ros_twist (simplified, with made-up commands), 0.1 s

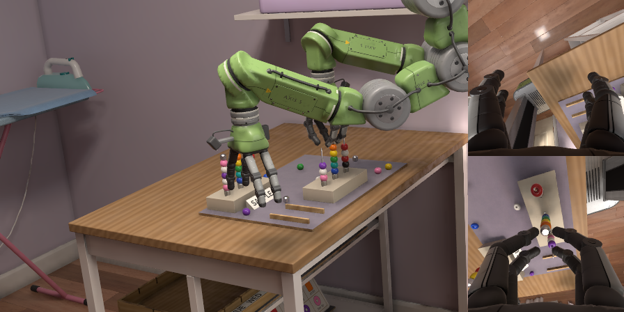R 432 15 153, 0 0 -100, -96 29 0, 20, tips 18 -18 146, 18 18 146, -18 18 146, -18 -18 146. L 408 435 157, 0 -1 -100, 84 -54 0, 126, tips 18 74 147, 18 -74 147, -18 -74 147, -18 74 147. Base. Camera -432 1773 676, 53 -80 -27, -85 -52 -11

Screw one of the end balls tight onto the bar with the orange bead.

right_twist: {linear: {x: -0.037, y: -0.005, z: 0.005}, angular: {x: -0.02, y: 0.08, z: 2.03}}
right_gripper: {position: 0.020}
right_thumb: {thumb_x: 0.000, thumb_y: 0.000, thumb_z: 0.000}
right_index: {index_x: 0.000, index_y: 0.000, index_z: 0.000}
right_middle: {middle_x: 0.000, middle_y: 0.000, middle_z: 0.000}
right_ring: {ring_x: 0.000, ring_y: 0.000, ring_z: 0.000}
left_twist: {linear: {x: 0.000, y: 0.000, z: 0.000}, angular: {x: 0.00, y: 0.00, z: 0.00}}
left_gripper: {position: 0.126}
left_thumb: {thumb_x: 0.000, thumb_y: 0.000, thumb_z: 0.000}
left_index: {index_x: 0.000, index_y: 0.000, index_z: 0.000}
left_middle: {middle_x: 0.000, middle_y: 0.000, middle_z: 0.000}
left_ring: {ring_x: 0.000, ring_y: 0.000, ring_z: 0.000}
cmd_vel: {linear: {x: 0.000, y: 0.000}, angular: {z: 0.00}}
